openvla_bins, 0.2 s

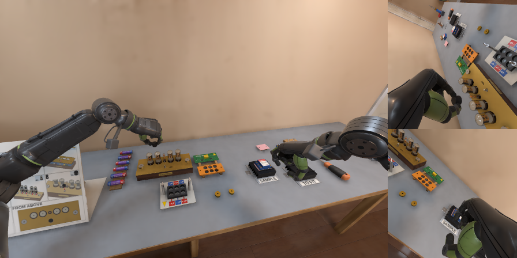R 289 136 452, 1 86 51, -31 -48 82, 17, tips 17 24 106, 17 70 108, 6 44 74, -10 41 66, -22 39 60. L -163 57 578, -6 56 82, -98 11 -15, 7, tips 15 -30 124, 16 -60 126, 7 -45 63, -10 -43 56, -22 -42 51. Base. Camera 1328, 0 -86 -52

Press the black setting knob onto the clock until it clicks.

128 128 128 128 128 128 47 128 128 128 128 128 128 128 128 128 128 128 128 128 128 128 142 159 143 129 127 130 0 128 128 128 128 128 128 128 128 128 128 128 128 128 128 128 128 128 128
